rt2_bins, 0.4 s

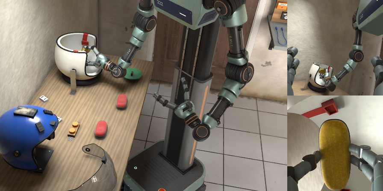R 228 -517 181, 30 -94 18, 22 -11 -97, 45, tips 0 -31 145, 12 30 146, -12 32 146. L 252 157 345, -3 -88 47, -97 14 21, 126, tips 0 75 145, 12 -74 147, -12 -74 147. Base. Camera 1266 989 1321, -56 -55 -62, -73 68 7

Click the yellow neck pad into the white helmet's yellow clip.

0 171 74 128 119 151 149 194 128 128 128 128 128 128 128 128 128 128 128 128 128 128 128 0 128 128 128 128 128 128 128 128 128 128 128 128
